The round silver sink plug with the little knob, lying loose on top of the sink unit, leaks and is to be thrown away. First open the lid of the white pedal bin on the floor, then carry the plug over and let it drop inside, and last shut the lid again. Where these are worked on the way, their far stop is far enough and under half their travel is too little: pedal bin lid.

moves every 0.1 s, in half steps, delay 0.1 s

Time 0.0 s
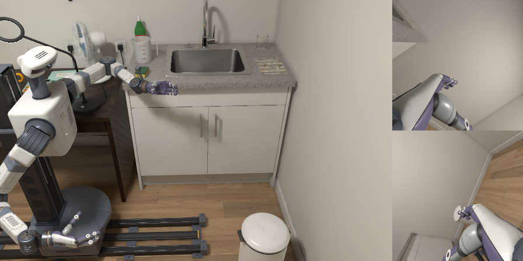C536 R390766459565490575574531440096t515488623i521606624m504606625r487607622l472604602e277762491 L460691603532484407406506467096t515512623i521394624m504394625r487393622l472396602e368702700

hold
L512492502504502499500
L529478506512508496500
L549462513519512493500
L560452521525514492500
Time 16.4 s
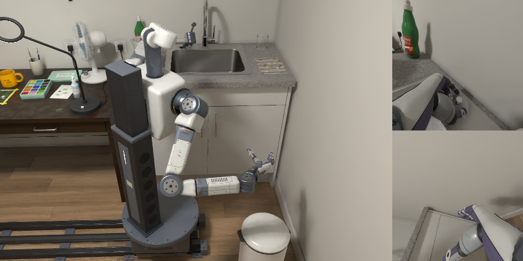C536 R575747546494490599595531509096t515488623i521606624m504606625r487607622l472604602e472744491 L484708804534563570589503454022t515479625i515427625m506456575r490460566l479461559e429669706

hold
hold
Lt500497500i500502500
Lt500494500i500504500
Li500504500
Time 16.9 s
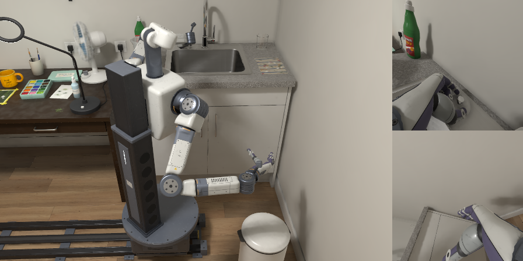C536 R575747546494490599595531509096t515488623i521606624m504606625r487607622l472604602e472744491 L484708803534563570589503454020t515477625i515428625m506457575r490460566l479461559e427669706

Lt500495500i500504500
Lt500495500i500504500m500499500
Lt500495500i500504500
Lt500495500i500504500
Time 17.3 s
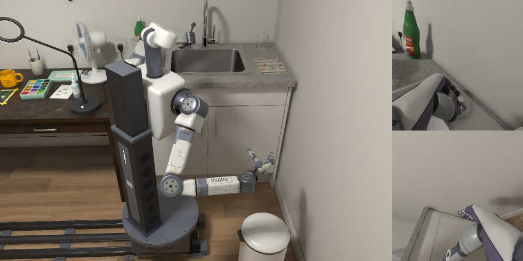C536 R575747546494490599595531509096t515488623i521606624m504606625r487607622l472604602e472744491 L484708803534563570589503454011t515471625i515433625m506457574r490460566l479461559e428669706

Lt500495500i500504500
Lt500495500i500505500
Lt500495498i500506498
Lt501487495i502513495m500500497r500500497l500500498
Lt502479492i503520493l501500497
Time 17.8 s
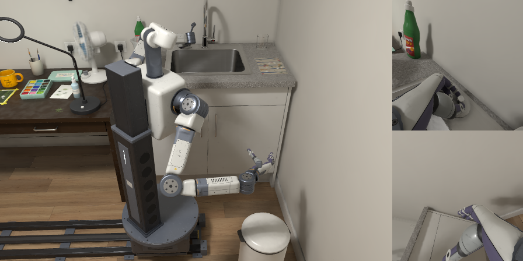C536 R575747546494490599595531509096t515488623i521606624m504606625r487607622l472604602e472743491 L484708803534563570589503454006t515467625i515435626m506456574r490460566l479461559e428669706

Lt502479492i503519493m500500497r500500497
L500500500m500500497r500500497l501499497
Li503519493m500500497r500500497
Lm500500497r500500497l500500498
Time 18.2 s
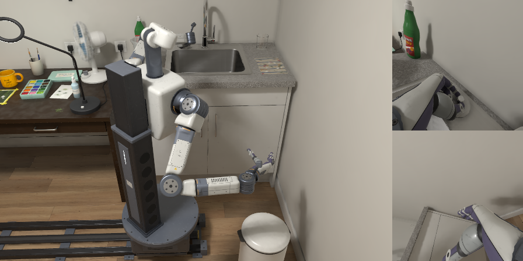C536 R575747546494490599595531509096t515488623i521606624m504606625r487607622l472604602e472744491 L484708803534563570589503454004t515466624i515437625m506456571r490460562l479461556e428669706

Lm500500497r500500497l500500498
hold
Lm500500497r500499497l500499498
hold
L500494498m500500497l500499498
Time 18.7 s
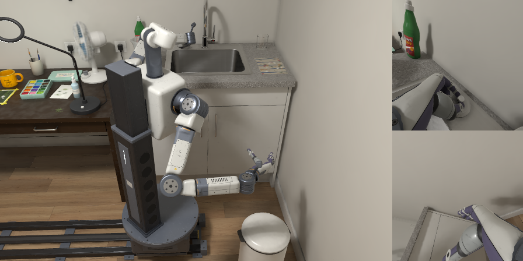C536 R575747546494490599595531509096t515488623i521606624m504606625r487607622l472604602e472744491 L484708803534563570589503454004t515466624i515437625m506456566r490460558l479460553e428669706

L499476492r499499499
L498454484500502498500
L500434472499508494500m500499499r499498499l500499499
L505430455496514490500
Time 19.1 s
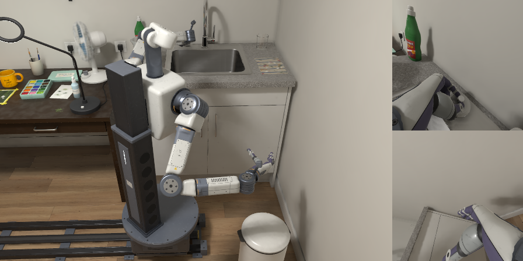C536 R575747546494490599595531509096t515488623i521606624m504606625r487607622l472604602e472744491 L484702801535563569588503453004t515466624i515437625m506456564r490459556l478459551e426666706

L514438431494524487500
L525454411492530485500
L532472394490532487500
L537486387490530489500
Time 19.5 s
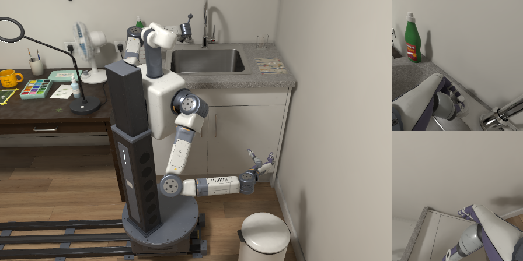C536 R575747546494490599595531509096t515488623i521606624m504606625r487607622l472604602e472744491 L487692789548562562581495442004t515466624i515437625m506455563r490457556l478458550e412660705

L539496387493526495500e460490492
L539498389496522499500e477488493
L534500396498516502500e493486495
L528498409501512504500
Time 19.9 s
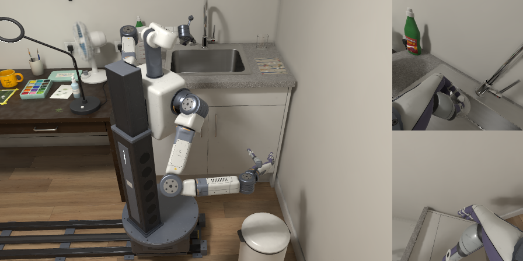C536 R575747546494490599595531509096t515488623i521606624m504606625r487607622l472604602e472744491 L496690764562562548568488428004t515466624i515437625m506455563r490457556l478458550e404658703

L523498426501508506500
L517498443501506504500
L511500468
hold
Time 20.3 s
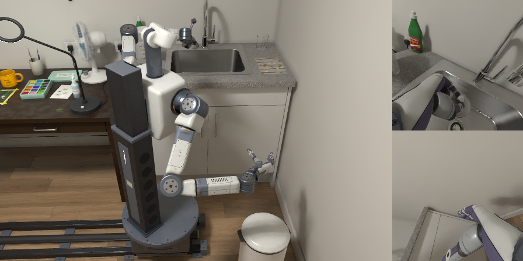C536 R575747546494490599595531509096t515488623i521606624m504606625r487607622l472604602e472743491 L499689751562564546565491425004t515466624i515437625m506455563r490457556l478458550e404656703

L500500500
hold
hold
B500500497
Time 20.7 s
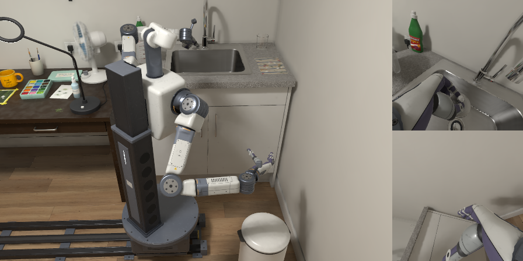C536 R575747546494490599595531509096t515488623i521606624m504606625r487607622l472604602e472743491 L500689749562564545565491424004t515466624i515437625m506455563r490457556l478458550e405656703

B500500490
B500500479
B500500469
B500500460
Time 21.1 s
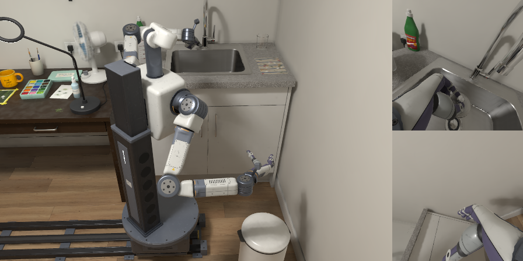C536 R574747541498490599595531505096t515488623i521606624m504606625r487607622l472604602e470743490 L507689747564564543562491422004t515466624i515437625m506455563r490457556l478458550e408656704

B500500451
B500500442
B500500435
B500500429
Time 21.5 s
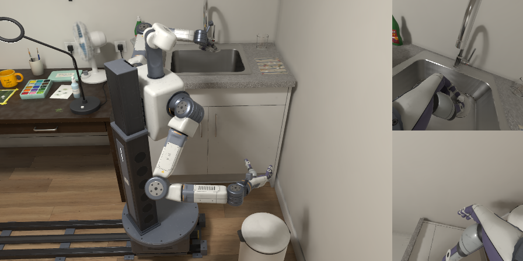C536 R568747523513490599595531491096t515488623i521606624m504606625r487607622l472604602e459743487 L532689736570564533549491414004t515466624i515437625m506455563r490457556l478458550e426656708

B500500425
B500500421
B500500418
B500500414
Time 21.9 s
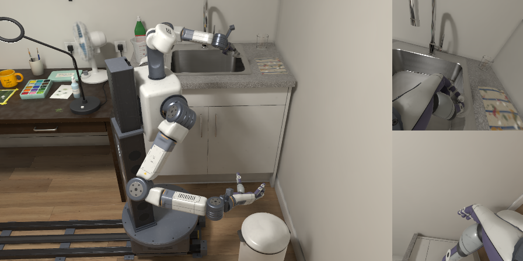C536 R555747497534490593590531471096t515488623i521606624m504606625r487607622l472604602e441743486 L566689713575564517529491405004t515466624i515437625m506455563r490457556l478458550e456656708

B500500414
B500500415
B500500418
B500500421
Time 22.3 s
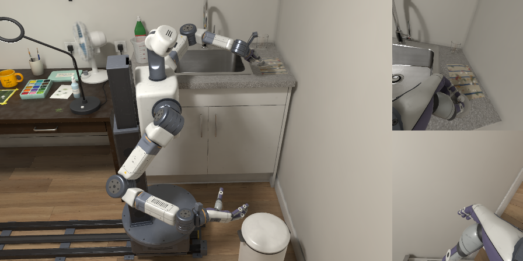C536 R533747472556490582580532449096t515488623i521606624m504606625r487607622l472604602e420743490 L597689679577564498505491401004t515466624i515437625m506455563r490457556l478458550e490656701

B500500424
B500500431
B500500437
B500500444
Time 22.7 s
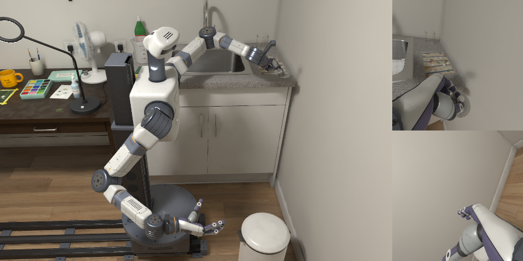C536 R513747457570490570569532435096t515488623i521606624m504606625r487607622l472604602e403743497 L615689648575564484487491401004t515466624i515437625m506455563r490457556l478458550e517656688

B500500454
B500500461
B500500471
B500500481
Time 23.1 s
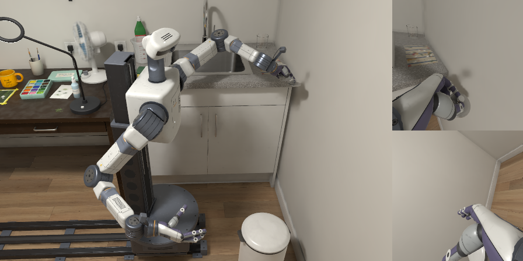C536 R495747448580490559559531425096t515488623i521606624m504606625r487607622l472604602e393743504 L625689621572564472472491405004t515466624i515437625m506455563r490457556l478458550e533656677

B500500491
hold
hold
hold
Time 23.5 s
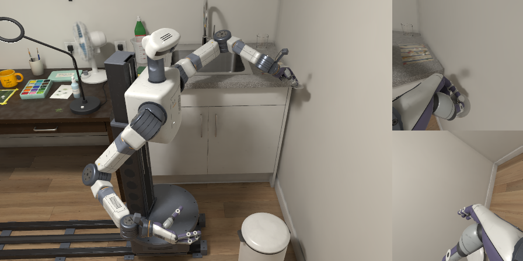C536 R492747447582490557557531424096t515488623i521606624m504606625r487607622l472604602e391743506 L626689617571564471469491405004t515466624i515437625m506455563r490457556l478458550e537656674

R500506500e500506500 L500506500e500506500
R500520500e500520500 L500520500e500520500
R500536500e500536500 L500536500e500536500
R500550500e502546502 L500550500e500546500
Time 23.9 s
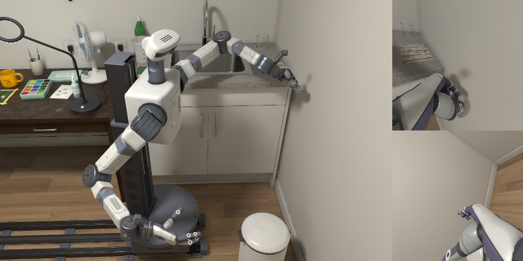C536 R492749447582490557557531424096t515488623i521606624m504606625r487607622l472604602e391745506 L626692617571564470469491405004t515466624i515437625m506455563r490457556l478458550e536658674

R500558500e505550503 L500558500e502550500
R500552500e502548502 L500552500e502548500
R500548500e500546500 L500548500e500548500
R500544500e500544498 L500544500e500546500
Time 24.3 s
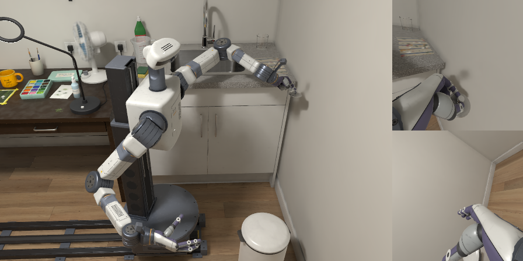C536 R492759447582490557557532424096t515488623i521606624m504606625r487607622l472604602e392754506 L626701617571564471469491405004t515466624i515437625m506455563r490457556l478458550e537667674

R500542500e500544500 L500542500e500544500
R500542500e500544500 L500542500e500542500
R500542500e498544500 L500540500e500542500
R500536500e495542497 L500536500e498542500
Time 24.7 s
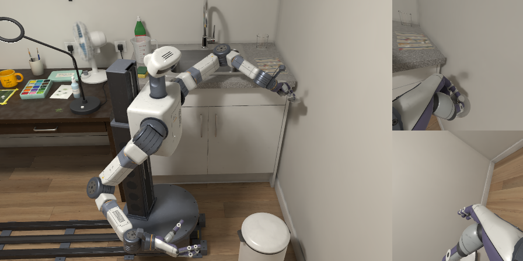C536 R492767447582490557557531424096t515488623i521606624m504606625r487607622l472604602e392763506 L626710617571564470469491405004t515466624i515437625m506455563r490457556l478458550e537676674

R500520500e493528497 L500520500e498530498
hold
hold
hold
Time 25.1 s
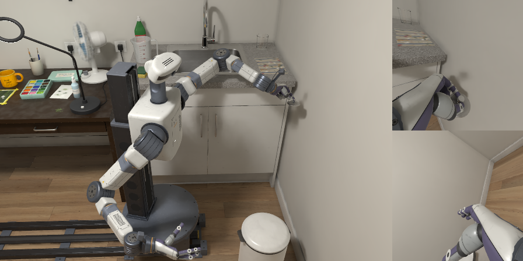C536 R492772447582490557557531424096t515488623i521606624m504606625r487607622l472604602e391769505 L626715617571564471469491405004t515466624i515437625m506455563r490457556l478458550e536682674

hold
hold
R521508515490500502500t500501500i500499500r500499500l500499500
R541518532480500503500t500507502i500497501m500498500r500497500l500498501
R562524549472498504500t500503501m500497500
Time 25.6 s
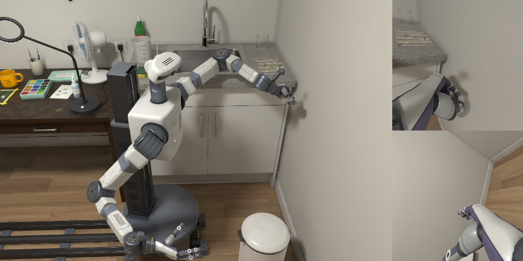C536 R493773447582491557557530423096t515488623i521605624m504606625r487606622l472604602e391769506 L626715617571564470469491405004t515466624i515437625m506455563r490457556l478458550e536682674

R571526556468496503500t500503501i500496501m500495500r500496500l500498501e517514503 Lt503482494i504520493
R578530561464496504500t500504501m500500501l500498501e503500479
R580532562460496504500t500511502i500494501m500499500r500496500l500497502e496490458
R580534562460494504500t500504501i500498501m500498500e506502463
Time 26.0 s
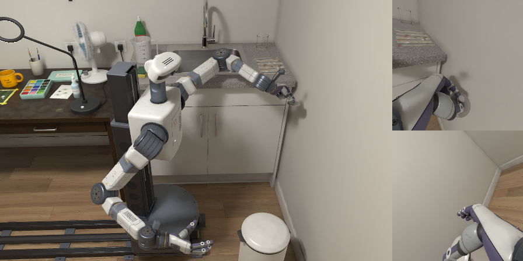C536 R506778458581505559558515420093t515493625i521600626m504603626r488602622l472601604e394772506 L626715617571564471469491405005t515466624i517437625m506455563r490457556l478458550e536682674

R578534563460492502500t500513502i500493502m500494500r500496500l500496502e527518476
R578534561462492502500t500498499i500498499m500496500r500497500
R576534559462492502500t500497498i500500499m500496500r500496500l500497501 Lt503480493
R574534557462490502500t500494498i500502498m500496500r500497500l500499500
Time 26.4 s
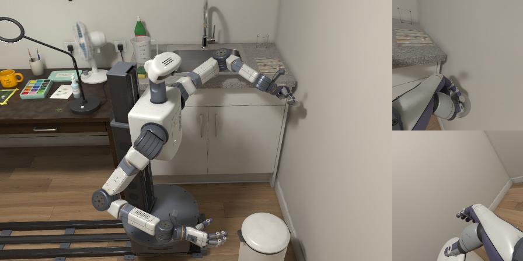C536 R522786470578522559561494421077t515504627i521594627m504599626r488598622l472597606e398774500 L626715617571564471469491405005t515466624i518438625m506455563r490457556l478458550e536682674

R572534558460488500500t500499499i500498499m500496500r500496500l500497501
R569534554460486500500t500503500m500496500
R567534552462486500500t500504500m500499499r500496500l500497502
R564536551464486500500t500518501i500492501m500495500
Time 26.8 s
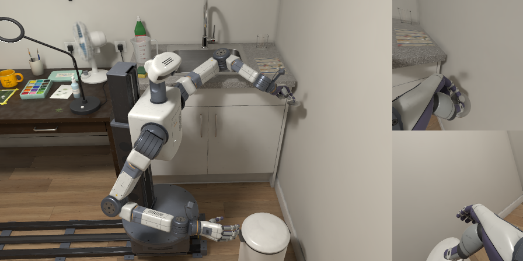C536 R536793481573538557567474431079t515500625i521593625m504594626r488593622l472594607e408780498 L626715617571564471469491405005t515466624i518438625m506455563r490457556l478458550e536682674

R560536549463486498500t500503500i500495500m500495500r500496500l501496502
R556536546465484497500t500501499m500495500 Lt504480493
R553536544465482497500t500501499i500498500m500498500r500496500l500496501
R549536541465482497500t500500499i500498500m500497500
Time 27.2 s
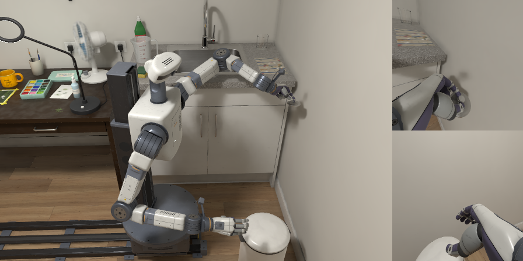C536 R547800490569550553572459444065t515509625i521587626m504589625r488590622l472591609e418785496 L626715617571564471469491405005t515466624i518438625m506455563r490457556l478458550e536682674

R544536536465482495500t500507500i500494500m500497500r500496500l500497500
R537536533465480495500t501518498i500489499m500493499
R533538529465480495500t500504500i500499500m500499500r500497500l500497500
R526538524467480493500t500509499i500495500m500495500
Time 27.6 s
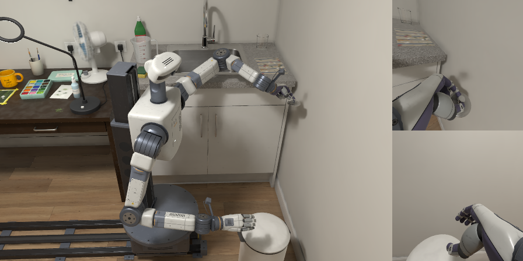C536 R557808499563561547577445468053t515515624i521581625m504585625r488585622l473586609e427787491 L626715617571564471469491405005t516466624i517438625m506455563r490457556l478458550e536682674

R519540519468478491500t499493501i500502501m500498501r500497500l500498500
R506538511468478489500
R494538503468478487500t500494501i500501500m500499500r500497500l500498500
R480538491469480485500t500498500m500499500
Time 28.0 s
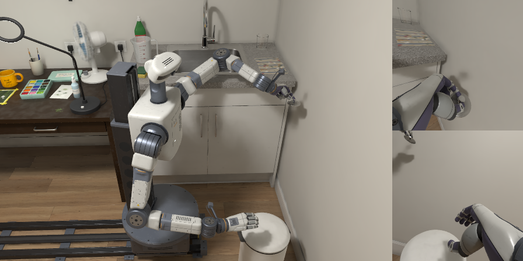C536 R561816502560568542577436493050t515516624i521580626m504581626r488582622l472584609e434788490 L626715617571564471469491405005t516466624i517438625m506455563r490457556l478458550e536682674

R469536483471480482500t500501500i500499500 Lt504480493i501519493
R455532472475484482500t500501500m500499500
R448528467479486481500
R448522467483490482500
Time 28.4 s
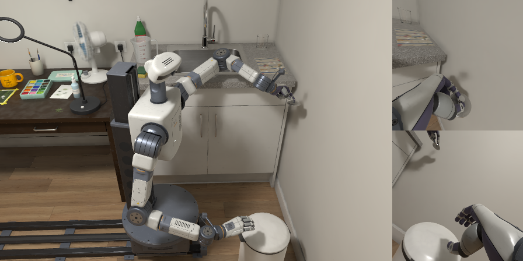C536 R556823499563569536568429516051t515514625i521580626m504580626r488580622l472582609e433789495 L626715617571564470469491405005t517466624i515438625m506455563r490457556l478458550e536682674

R455516471487492484500
R473510480493496491500
R489504492
hold
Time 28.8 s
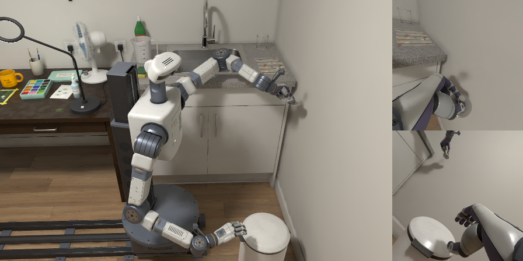C536 R547826493568565534559424526050t515515625i521579626m504580625r488580622l472582609e430789497 L626715617571564470469491405004t518466624i515438625m506455563r490457556l478458550e536682674

Lt500481493
hold
R499516504500500498500e504500497
R497542509497498492500e512502498
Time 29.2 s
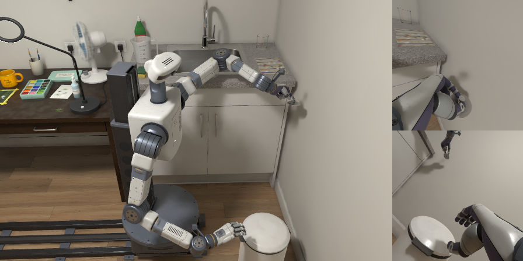C536 R547826493568565534560424526050t515515625i521579626m504580625r488580622l472582609e430789497 L626715617571564470469491405004t518466624i515438625m506455563r490457556l478458550e536682674

R495568519492498489500e523506505
R495584533492498487500e533510515
R501584548492496487500t500499500e543512530
R511578555492496487500e556514536
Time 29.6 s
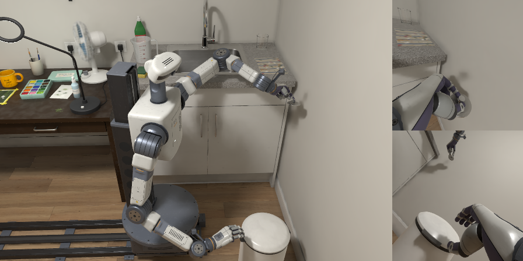C536 R546838497572562532554421530050t515515625i521579626m504580625r488580622l472582609e434790498 L626715617571564471469491405004t517466624i515437625m506455563r490457556l478458550e536682674

R527562555492498489500e564510535
R540542547493500495500 Lt499481493
R546524533495500497500
R542514522
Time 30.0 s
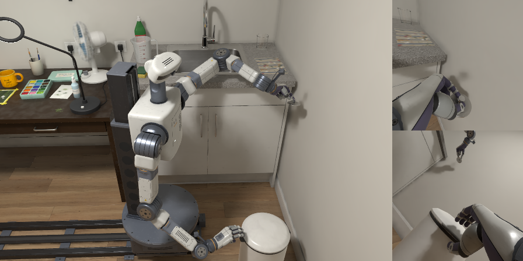C536 R551850507576558530548419534051t515514625i521579626m504580625r488580622l472582609e446792504 L626715617571564471469491405004t517466624i515437625m506455563r490457556l478458550e536682674

R534506511
R525500506
R519492503
R508484501
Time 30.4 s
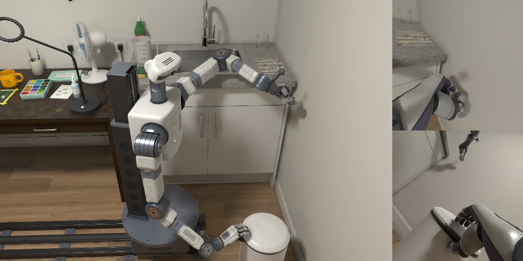C536 R558852510576557530547419535051t515514625i521579626m504580625r488580622l472582609e454792505 L626715617571564471469491405004t515466624i515437625m506455563r490457556l478458550e536682674

R504472499
R500462500500498502500
R504448501499498504500
R510434502499498506500t500502500e459498482
